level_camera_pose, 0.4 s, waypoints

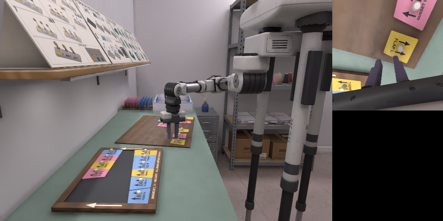R 29 358 966, -1 100 1, 94 1 34, 26. Base. Camera 410, 0 23 97, 100 1 0
R507590491499600501594501534026 B500500500

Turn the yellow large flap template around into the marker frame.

R514590498500600500595500532026
